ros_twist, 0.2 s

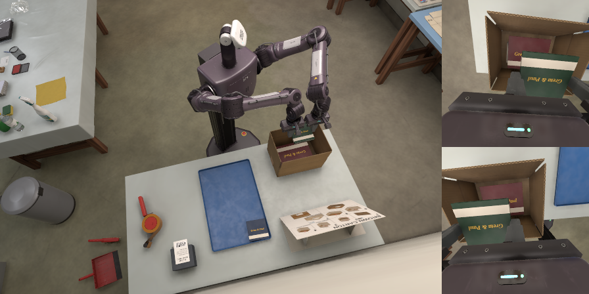R 468 68 295, 6 -3 -100, -44 -90 0, 0. L 524 182 294, 6 -4 -100, -44 -90 1, 0. Base. Camera 833 -535 1492, -41 20 -89, 61 78 -10

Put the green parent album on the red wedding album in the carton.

right_twist: {linear: {x: 0.009, y: -0.010, z: -0.004}, angular: {x: 0.02, y: 0.01, z: 0.00}}
right_gripper: {position: 0.000}
left_twist: {linear: {x: 0.009, y: -0.010, z: -0.002}, angular: {x: 0.02, y: 0.01, z: 0.00}}
left_gripper: {position: 0.000}
cmd_vel: {linear: {x: 0.005, y: -0.005}, angular: {z: -0.01}}
